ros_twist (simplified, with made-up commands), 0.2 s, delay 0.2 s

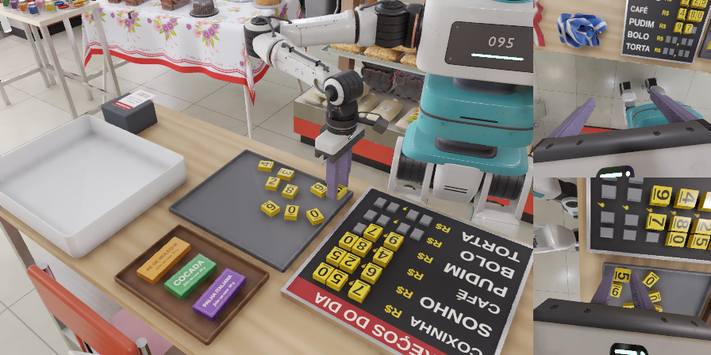R 359 -279 900, 0 0 -100, 95 -31 0, 36. L 266 158 1159, 0 0 -100, 0 -100 0, 128. Base. Camera 1171 -112 1573, -73 -31 -61, -36 93 -5

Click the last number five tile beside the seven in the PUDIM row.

right_twist: {linear: {x: 0.161, y: 0.134, z: 0.011}, angular: {x: 0.00, y: 0.01, z: 0.07}}
right_gripper: {position: 0.025}
left_twist: {linear: {x: 0.000, y: 0.000, z: 0.000}, angular: {x: 0.00, y: 0.00, z: 0.00}}
left_gripper: {position: 0.128}
cmd_vel: {linear: {x: 0.000, y: 0.000}, angular: {z: 0.00}}
